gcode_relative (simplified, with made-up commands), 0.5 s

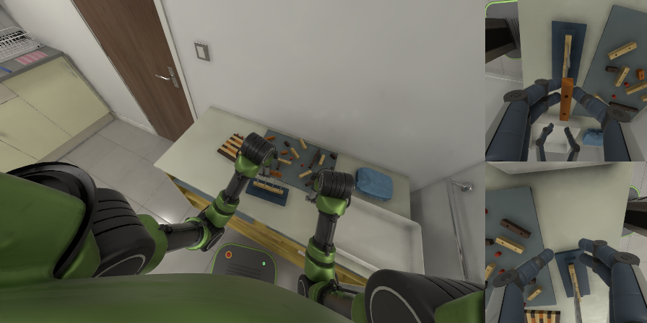R 418 -219 155, 0 0 -100, -97 26 0, 34, tips 0 -26 146, 12 25 147, -12 25 147. L 455 -18 209, -2 -18 -98, 99 -15 1, 12, tips 0 15 145, 12 -14 147, -12 -13 147. Base. Camera 101 14 801, 53 11 -84, 21 -98 0

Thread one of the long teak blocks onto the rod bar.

T1 G91 G1 X0.0 Y0.0 Z0.0 A0.0 B0.0 C0.0 S34.5
T2 G91 G1 X-0.1 Y-0.2 Z-6.5 A-1.5 B0.2 C0.0 S0.0
